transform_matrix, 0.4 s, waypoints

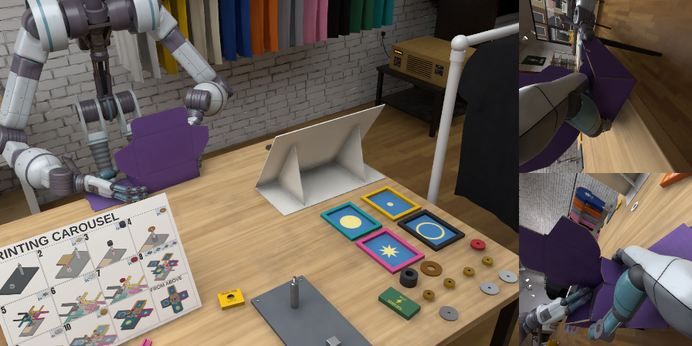R 626 -105 44, -5 100 0, 98 5 -20, 119, tips 21 -21 144, 29 145 141, 7 149 140. L 660 103 33, 69 5 -73, -3 100 4, 15, tips 19 -42 153, 30 -77 154, 6 -78 155. Base. Camera 2092 -444 907, -74 43 -52, 52 85 -4
right matrix: 0.200 0.978 -0.054 0.626 0.012 0.052 0.999 -0.105 0.980 -0.200 -0.001 0.044; gripper: 0.119; thumb: 0.021 -0.021 0.144; index: 0.029 0.145 0.141; middle: 0.007 0.149 0.140
left matrix: -0.726 -0.031 0.687 0.660 0.003 0.999 0.047 0.103 -0.688 0.036 -0.725 0.033; gripper: 0.015; thumb: 0.019 -0.042 0.153; index: 0.030 -0.077 0.154; middle: 0.006 -0.078 0.155
base: 0.000 0.000 0.000

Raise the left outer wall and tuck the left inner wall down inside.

right matrix: 0.197 0.978 -0.063 0.626 -0.044 0.073 0.996 -0.104 0.979 -0.193 0.058 0.037; thumb: 0.022 -0.020 0.145; index: 0.030 0.144 0.142; middle: 0.004 0.147 0.141
left matrix: -0.748 -0.030 0.664 0.667 0.004 0.999 0.049 0.103 -0.664 0.040 -0.747 0.031; gripper: 0.018; thumb: 0.020 -0.039 0.153; index: 0.030 -0.078 0.155; middle: 0.006 -0.077 0.155
